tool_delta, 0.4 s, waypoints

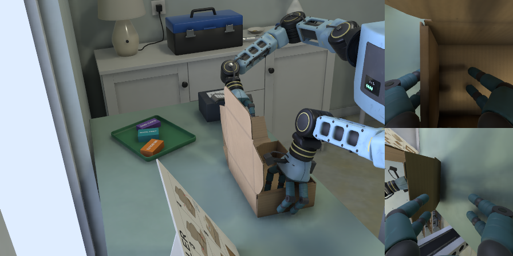R 130 608 1152, 13 57 -81, -21 82 54, 70, tips 19 -43 130, 19 43 130, -19 42 129, -19 -43 129. L 182 644 816, -34 94 -5, -22 -3 98, 65, tips 19 41 125, 19 -40 124, -19 -40 125, -19 41 124. Base. Camera 661, -3 46 89, 100 6 0

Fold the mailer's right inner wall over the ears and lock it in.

R503452563512502496499t500501499i500500499m500500500r500500500 L498499507503501501501t500500500i500500500m500500500r500512501 B500500500
